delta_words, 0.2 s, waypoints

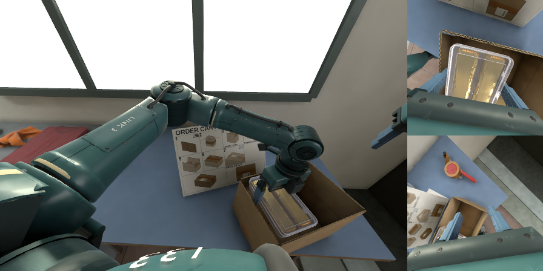R 443 234 240, 19 94 28, 82 0 -57, 60. L 213 420 236, -1 100 0, 96 1 29, 106. Base. Head 23 39. Camera 622, 0 63 78, 100 0 0

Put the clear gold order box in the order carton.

R right 0 L down 41 tipaway 0 close 6 E499500
